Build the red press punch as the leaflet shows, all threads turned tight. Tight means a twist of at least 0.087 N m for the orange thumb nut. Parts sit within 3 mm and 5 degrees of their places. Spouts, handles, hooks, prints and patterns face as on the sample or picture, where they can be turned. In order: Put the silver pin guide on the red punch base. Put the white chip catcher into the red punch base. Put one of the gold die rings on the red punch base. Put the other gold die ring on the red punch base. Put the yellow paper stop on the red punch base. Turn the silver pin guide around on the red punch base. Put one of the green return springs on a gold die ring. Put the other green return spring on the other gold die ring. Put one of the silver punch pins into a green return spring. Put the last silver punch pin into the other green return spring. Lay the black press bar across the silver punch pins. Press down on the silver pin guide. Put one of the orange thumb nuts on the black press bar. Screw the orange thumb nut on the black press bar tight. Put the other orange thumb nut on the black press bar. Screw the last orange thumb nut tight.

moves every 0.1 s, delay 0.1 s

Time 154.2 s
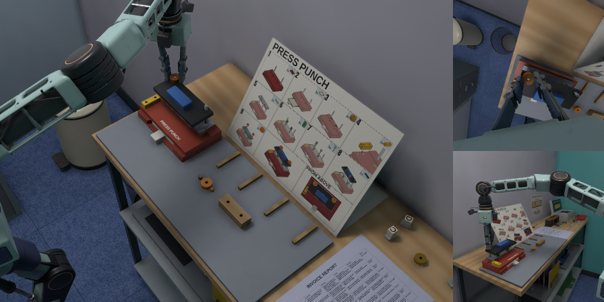C550 R466750525500600500588500452028e437675442

R500500500500556500500
R500500500500556500500
R500500500500556500500
R500500500500557500500
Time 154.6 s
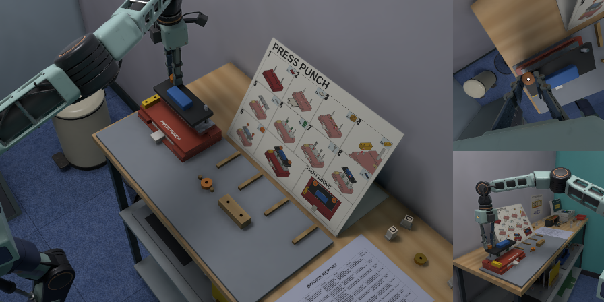C550 R466750525500600500523500403028e435671444

R500500500499556500500e495495502
R500500500499556500500
R500500500500555500500
R500500500500555500500
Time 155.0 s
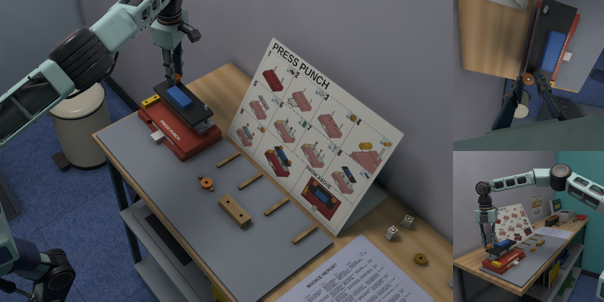C550 R466750525500600500442500418028e432668445

R500500500500546500500
R500500500499535500500
R500500500500523500500
R500500500500514500500
